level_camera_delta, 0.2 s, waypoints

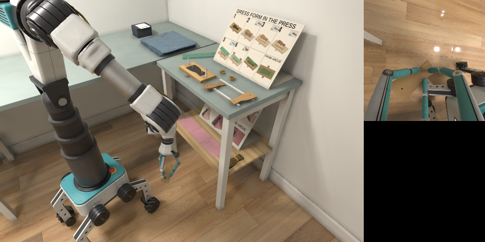R -129 979 750, -10 96 -25, -98 -14 -13, 26, tips 0 -20 199, 15 9 198, -18 12 199. Base. Camera 1382, -3 63 77, 100 5 0

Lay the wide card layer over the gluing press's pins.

R500493501500500500485t500503499i500499500m502496499 B500500500
